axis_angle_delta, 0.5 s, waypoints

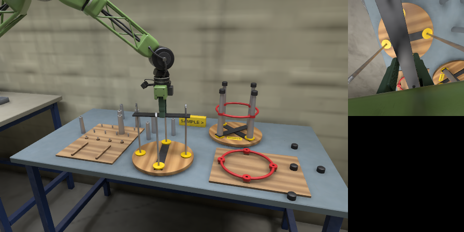R 984 -23 205, -1 -1 -100, 42 91 -1, 35. Base. Camera 739 -944 584, 28 88 -37, 95 -31 -2

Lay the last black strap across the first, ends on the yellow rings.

position: -0.1 0.0 -12.7; gripper: 0.0
base: 0.0 0.0 0.0
